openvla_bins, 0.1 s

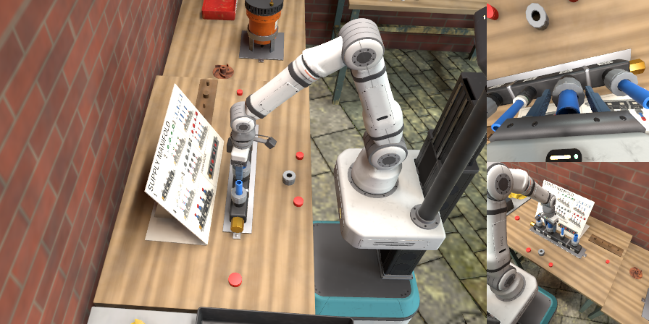R -5 15 1491, -2 62 78, -20 77 -61, 68. Base. Camera 1276, 1 -63 -78

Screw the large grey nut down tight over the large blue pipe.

128 128 128 128 128 128 129 128 128 128
